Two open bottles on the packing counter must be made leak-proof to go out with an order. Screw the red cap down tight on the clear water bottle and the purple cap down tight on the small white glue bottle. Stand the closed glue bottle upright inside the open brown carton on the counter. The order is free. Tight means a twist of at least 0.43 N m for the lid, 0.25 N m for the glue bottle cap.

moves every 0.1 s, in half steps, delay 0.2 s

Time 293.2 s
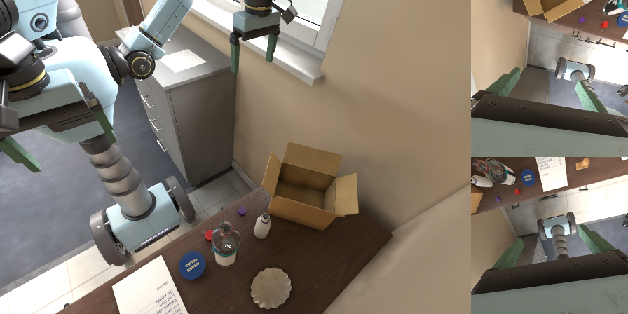C550 R434575312499600501419500442110e360533309 L515573396501600500419500442110e473534456

hold
L501502503
L506510507500494500500
L511524518502486501500
L520542529502480501500e516530523
L526558538504472502500e525548531
L528576544505466504500e526556534
L527594543505462504500e527566537
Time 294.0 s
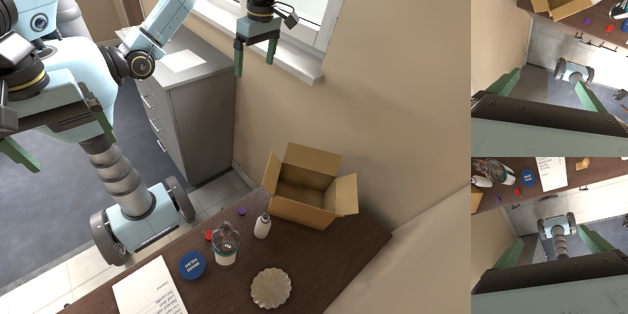C550 R434575312500600501419500442110e360533309 L518580400500600501426501432110e476540460

L522610539505458502500e530578536
L515620531505458502500e530590531
L507630519507462503500e531600523
L499624502505474502500e532604512
L495612487e526604505
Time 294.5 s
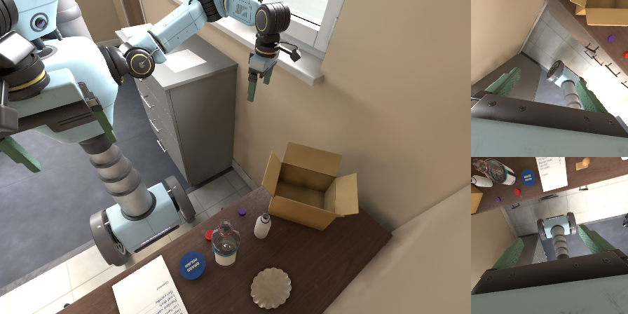C550 R434575312499600501419500442110e360534309 L524605410496600504453502412110e482557468

L490604474e526610492
L485600460500502500500
L482590448499504497500
L476582443497504497500
L473568439495504496500
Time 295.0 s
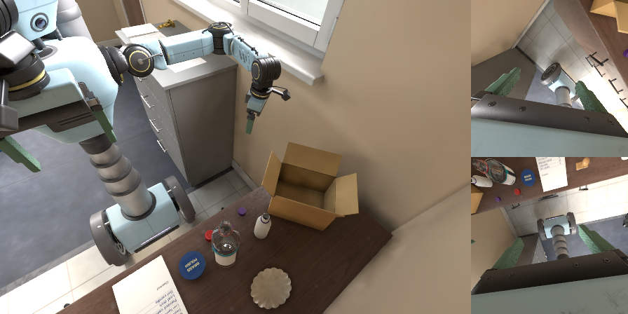C550 R434575312499600501419500442110e360533309 L522636405494600505464503407110e490587468

L473556439495504496500
L474544442495504496500
L476534447495504496500
L480524458495504496500
L485516469e498530481
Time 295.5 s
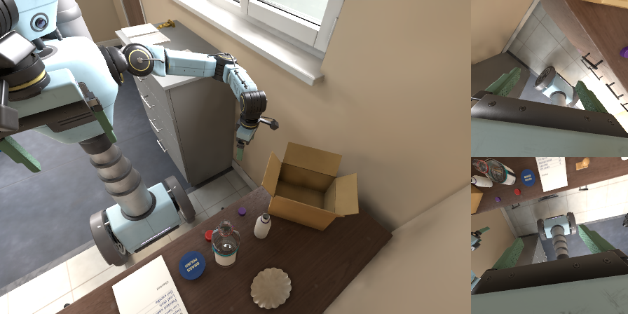C550 R434575312499600501419500442110e360533309 L515654389498600502460501408110e492609458

L492508483498502499500e497522488
hold
L500500500
hold
hold
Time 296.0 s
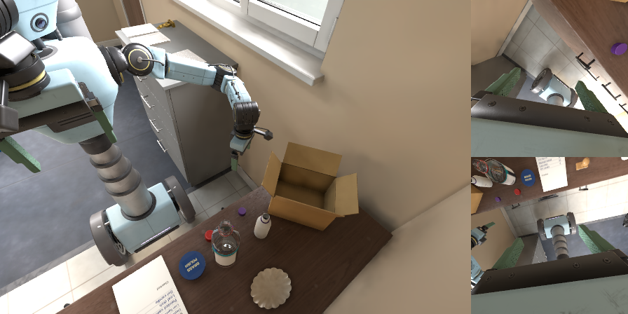C550 R434575312499600501419500442110e360533309 L512658382500600500458500409110e491616453

R507530490487488490500 L484502467499502497460
R515564481474478479500 L468504430496506494460e506528443
R519584473469470472500 L457504406496510494460e510526425
R523592473467466467500 L456504399496510494473e510516415
R527596475466464463500 L453506395495510491500e505518408
R526594477470462460500 L454506393495512491500e502508409
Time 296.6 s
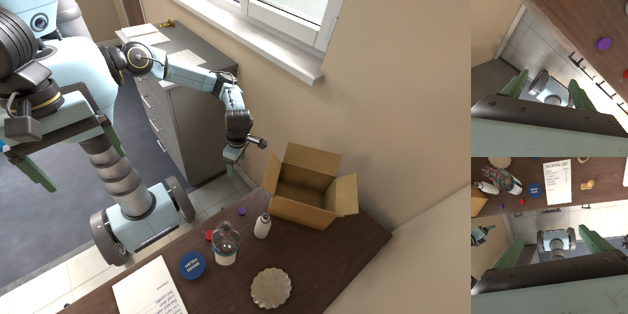C550 R436587309513598486428500431110e355534305 L506659370503600498455500411073e492620442

R525590479474464460500 L455506396494512493500e496508408
R526586481477466459500e485526471 L455504400494510493500e488512411
R524580487481466460500e490546460 L457508410496508494500
R519574491486468463500e482592433 L463508417496508494500
R518570489488472464500e475632420 L467514419495508496500
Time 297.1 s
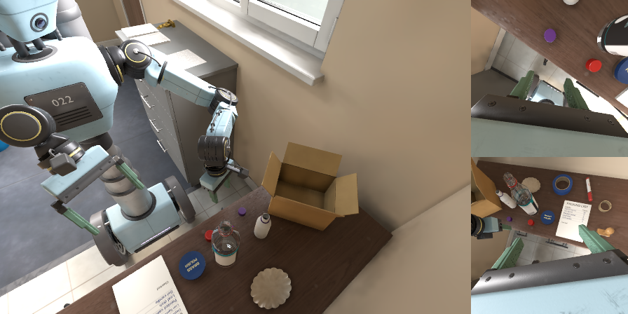C550 R443612302554579472455499411110e348539296 L494660341510599494446500416060e492624417

R520570485490472460500e463656426 L467522417494508495500
R520568489490470460500e454670442 L469530422494508495500
R514554493493476468500e445680462 L482532448497506497500
R510538493496484476500e440682486 L497534477499504497500
R505526489496492485500e452648504 L503528493
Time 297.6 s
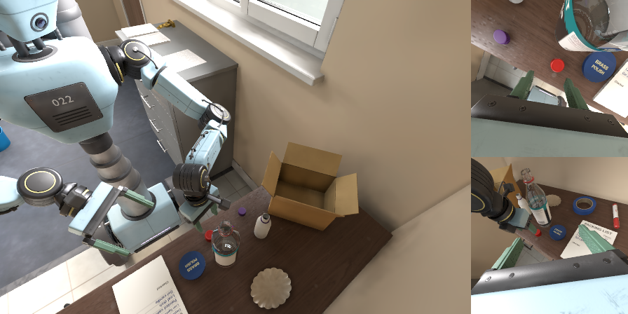C550 R449633301584552486483501402110e340575278 L485665319514598489440500420060e485626397

R501512489497496492500e474576508 L501516498
hold
hold
hold
hold
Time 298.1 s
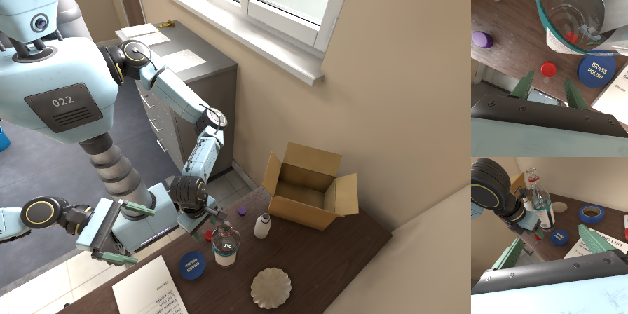C550 R450638299591541492491500400110e331604277 L484671315515598489438500421060e483628395

L513516495500500500490
L524534491
R500502500 L516538494
L503532497
L498520499
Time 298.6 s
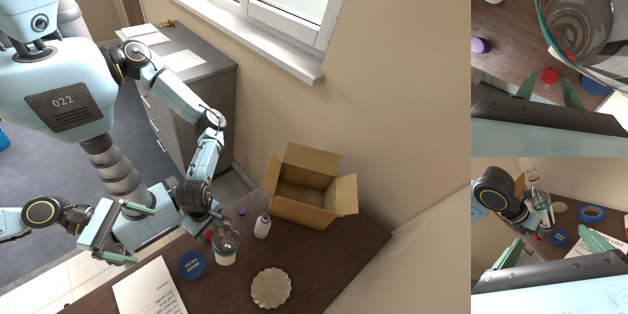C550 R450639299591541492491500400110e331604277 L487676314515598489438500421050e482629394

hold
hold
L500498500500500500460
L500498500500500500460
L500500500500500500460
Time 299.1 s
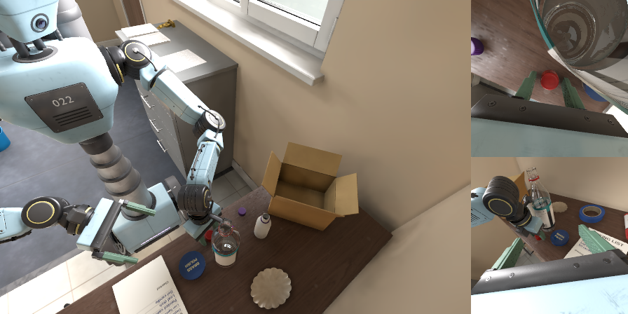C550 R450639299591541492491500400110e331604277 L487679314515598488438500421050e481630394

L500500500500500500465
hold
hold
L498464504500492500500
L497424507500482500500
L497398507500472500500
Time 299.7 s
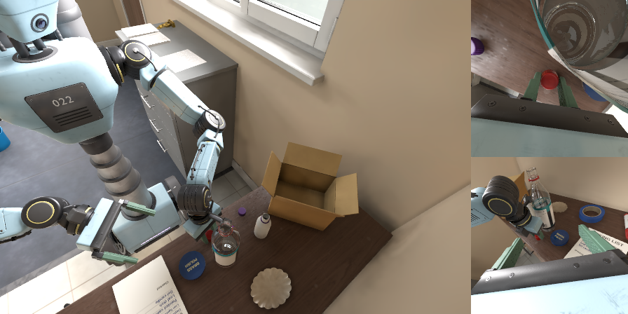C550 R450639299591541492491500400110e331604277 L487679314515598489439500421033e481630394

L498392505500466500500e514458480
L499386502500464500500e523432478
L503384499500462500500e530406477
L505384498502462501500e527392475
R506500501 L509386495502462501500e518388475
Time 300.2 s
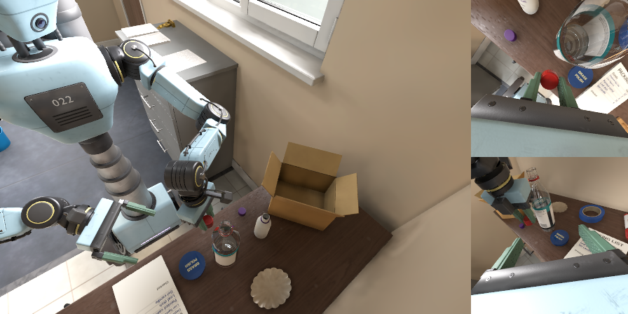C550 R450639299591541492491500400110e331604277 L487649315518598492464499407033e485620391

R534506502500502500500e531522510 L512388488500464500500e511386476
R569512503e557546519 L517390481500464500500e496382474
R592516505501502498500e582546528 L528398471500464500500e481386465
R601516504501504498500e592528533 L538410460500464500500e463398457
R594514506 L542446451498468499500e453430450
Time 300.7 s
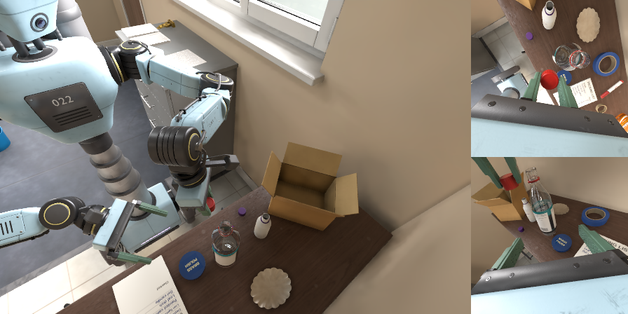C550 R460641300591541491490500400110e337609280 L490619312519598500499500400033e489589384

R579512505498502499500 L543484449499474497500
R573512505499502497500 L540508455501480498500
R565510503 L526528472501486498500
R549506503500502500500 L510538492499492497500
R525502503 L503528499
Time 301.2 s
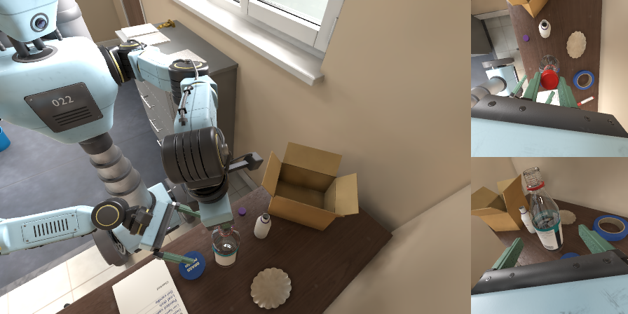C550 R483645301591539489488500401110e359613289 L501610300518598505525500403033e475573369

R506500501
hold
hold
hold
R526512496500500500482 L500502500
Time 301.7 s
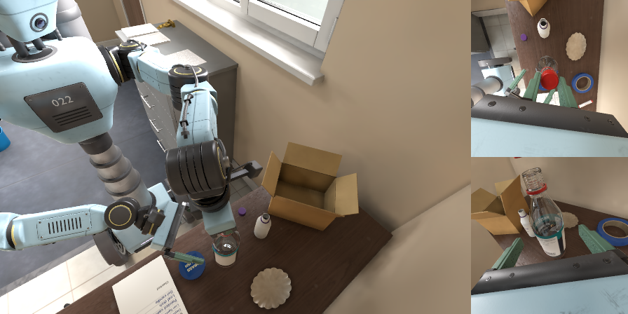C550 R488645301591539489487500401110e366613292 L501614300519598505527500404033e475575368

R550524492
R564530494
R562530493
R551522495
R536514494
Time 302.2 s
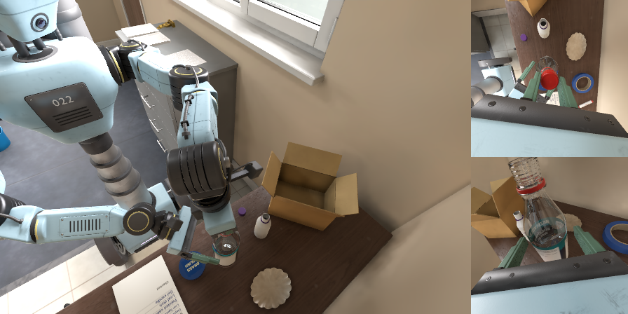C550 R499650300591539489488500401092e374613299 L501615300519598505527500404033e475576368

R519508498
hold
hold
R500500500500500500473
hold
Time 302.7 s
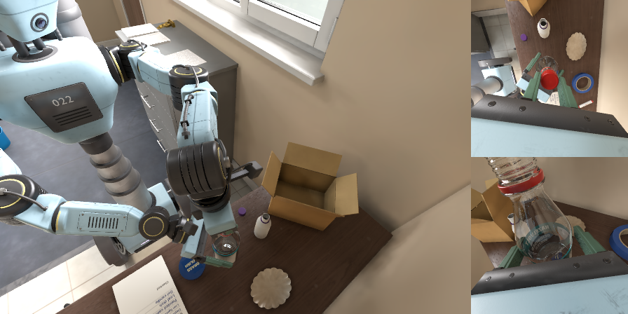C550 R505653299591539488488500401092e383611307 L501614300519598505527500404033e475576368

hold
hold
hold
hold
hold
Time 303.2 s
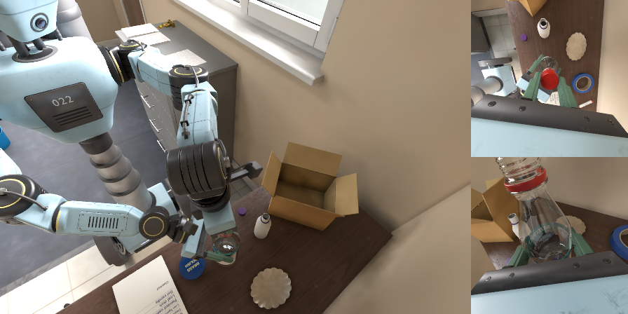C550 R506653299591539489488500401069e383611307 L501614300519598505527500404033e475576368

L499508497
L495518496
L496518498
L498512499
L500512500
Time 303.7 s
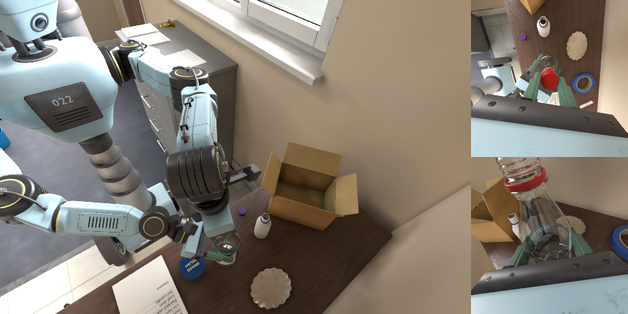C550 R506653299591539489488500401068e383611307 L501617299519598505527500404033e475577368

L500512500
L500508500
hold
hold
hold
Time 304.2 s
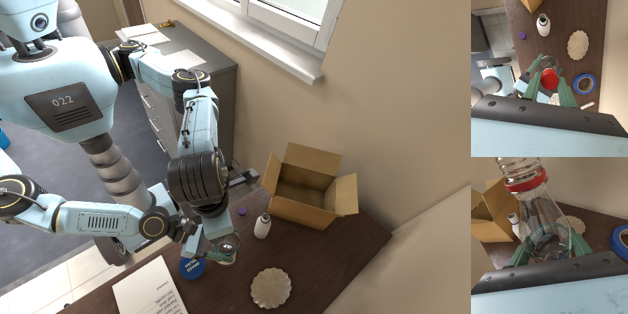C550 R506653299591539489488500401068e383611307 L500619299519598505527500404033e476578368

L502510501
L500518500500500500514
L500514500
hold
L501500498
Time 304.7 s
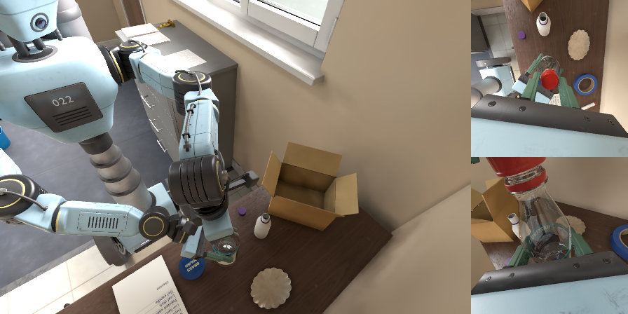C550 R506653299591539489488500401068e383611307 L500622299519598505527500404044e476580369

L501500498499494502500
L500502500495462511500
L498502499492430518500
L498502499486416520500
L498502499484414517500e517502512
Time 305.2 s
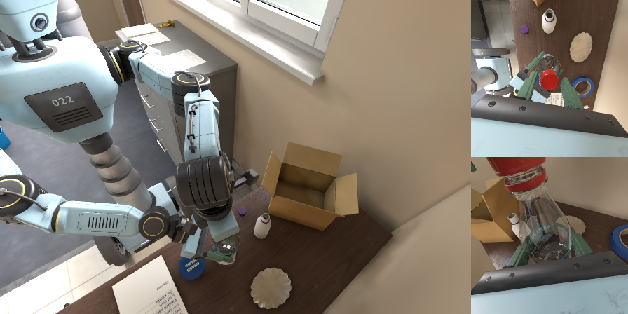C550 R505653299591539489488500401068e383611307 L501622299512599505546499411047e476580368

L502500501490414508500
L500498500497418503460
L496500498500450500460
L498502499500484500460
L500502500500498500500
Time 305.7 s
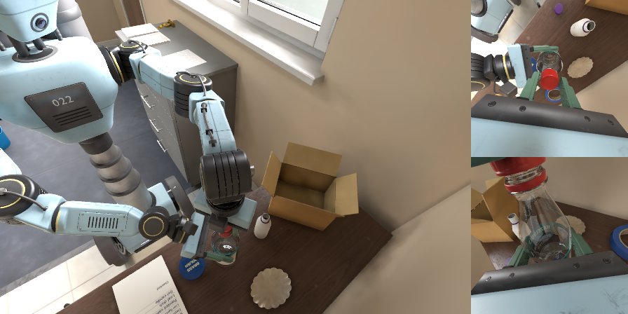C550 R505653299591539489488500401068e383611307 L500622299500600500595500468034e476581368

hold
hold
hold
hold
hold
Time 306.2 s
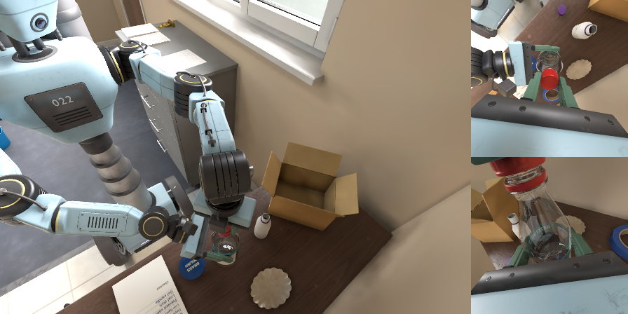C550 R505653299591539488488500401068e383611307 L500622299500600500596500471033e476581368

hold
L500506500
L500510500500506500500
L500510500500544500500
L501510498502582501500
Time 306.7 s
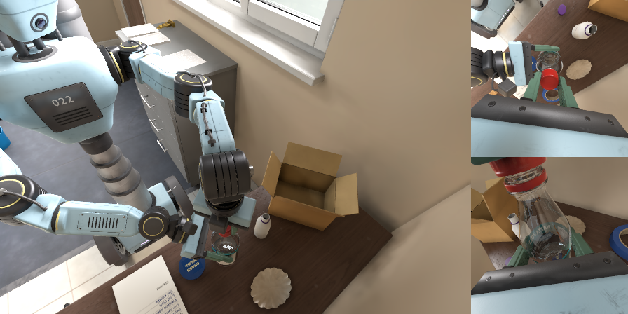C550 R505653299591539488487500401068e383611307 L500622299500600500595500470033e476581368

L503512499502600501500
L501512498500604500500e506500507
L502512501499604502500
L501510498501604503500
L501510498500604500500
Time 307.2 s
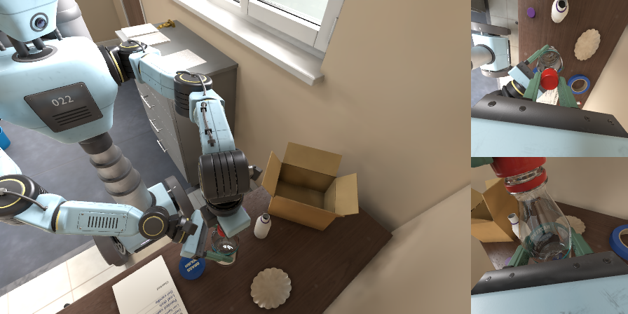C550 R505653299591539488487500401068e383611307 L500622299500600500537500407033e477580369

R501500498 L501510498500604500500
L501510498499606502500
L501510498499604502500
L501510498500604500500e504500506
L501510498499606502500e503498503
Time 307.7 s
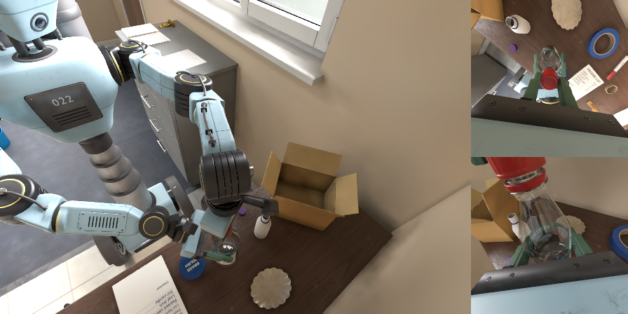C550 R505653299591539488487500401068e383611307 L500622299500600500452500413033e476581369

L501510498499606502500
L501510498499604502500
L501510498499604502500
L501510498499606502500
L501510498499606502500
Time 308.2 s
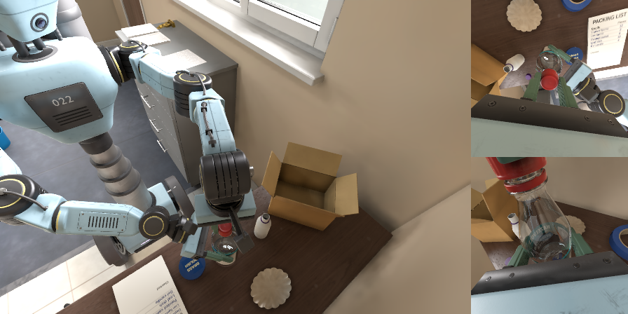C550 R505653299591539488487500401068e383611307 L500623299500600500400500491033e476580369

L501510498501606503500
L500510500501604503500e501498503
L498510499499604502500
L500510500499604502500
L500510500501606503500
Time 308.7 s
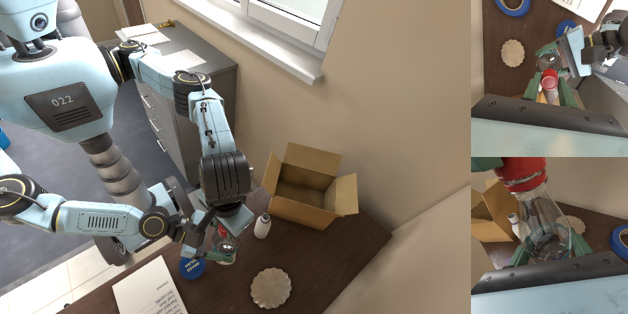C550 R505653299591539488488500401068e384611308 L500623299500600500437500578033e476580368

L501510498501604503500
L500510500501600503500
L500510500501580503500
L500510500500556500500
L497510501502534501500
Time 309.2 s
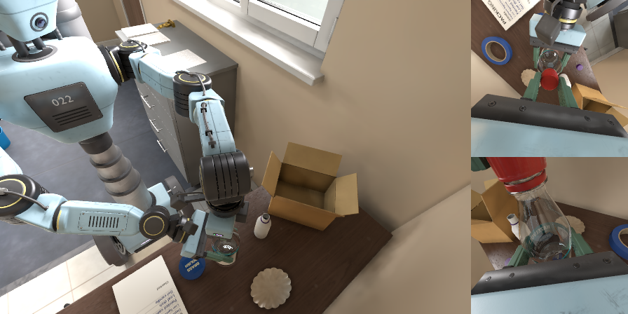C550 R506653299591539487486500401069e384611308 L500623299500600500524500597033e476580368

hold
L499510502502508501500
hold
hold
R498500504499496502530 L499510502502506501521
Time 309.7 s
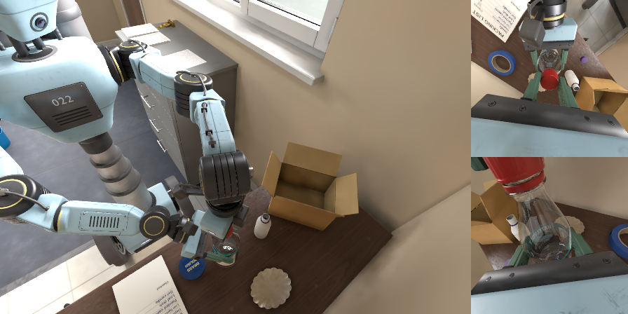C550 R506653298591539487485501401068e384612308 L500623299500600499540500592033e477580369

hold
L500504500
hold
hold
hold
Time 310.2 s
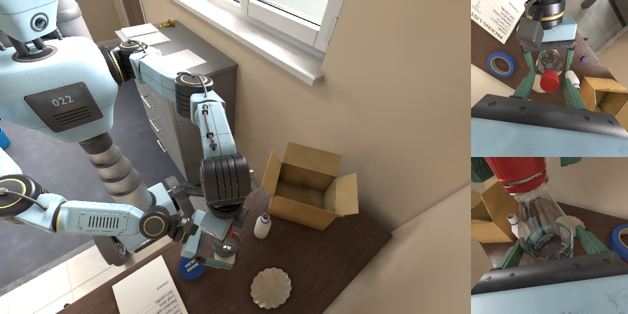C550 R506653299591539488487500401098e384611308 L500624299500600500542500591054e477581369

hold
R475490502500498500512 L499464502500472500505
R451480506 L496434505500444500500e491460496
R438474505501500498500 L482442520501434498500e519468526
R439472508 L470466537501432498500
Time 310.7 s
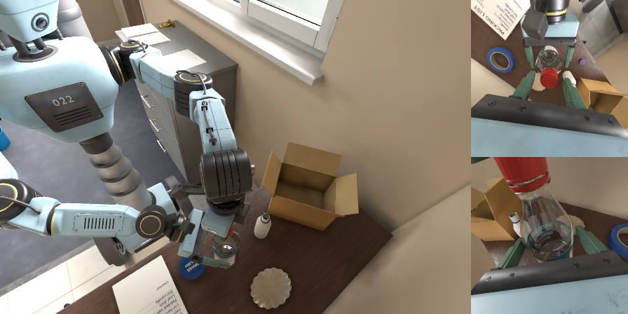C550 R502652299591540489488500401098e381611305 L500619299500600500529500596059e476580368

R443474509 L469488549500428500500
R444476507 L458516558500420500500
R452480504 L452542562500414500500
R474488504 L455558565499410502500e545536569
L464568565499408502500e538534570
